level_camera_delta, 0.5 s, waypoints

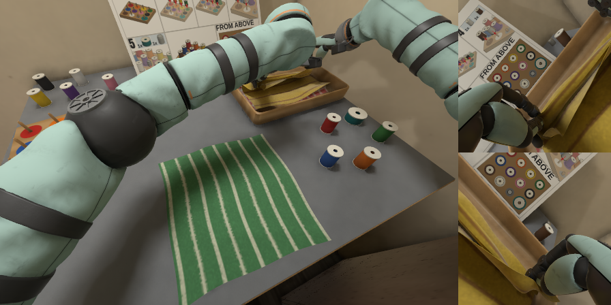R 241 271 519, -5 99 12, -40 -13 91, 0, tips 8 52 97, 17 33 101, 4 61 105. L 76 271 444, -5 98 19, 23 19 -95, 0, tips 16 -47 98, 18 -53 105, 5 -28 99. Base. Head 0 28. Camera 316, 0 80 60, 100 0 0

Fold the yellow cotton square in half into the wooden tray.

R503503498497499499500t508517488i497484489m500490497 L501503496494499499500t502483488i499523489m500501500 B500500500
